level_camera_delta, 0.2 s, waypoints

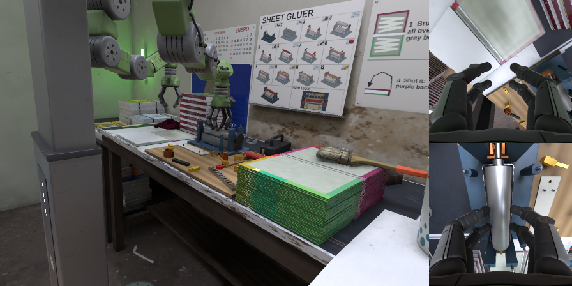R 34 225 1195, 0 100 -1, -76 0 -66, 34, tips 18 -25 147, 18 25 147, -18 25 147, -18 -26 147. L -220 149 1344, 1 100 -1, 100 -1 0, 32, tips 18 24 147, 18 -24 146, -18 -24 146, -18 24 147. Base. Camera 1185, 1 25 97, 100 -5 0

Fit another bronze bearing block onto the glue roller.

R499494499t500500500i500500500m500500500 L500501500500500500499t500501500i500501500m500500500r500500500 B500500500
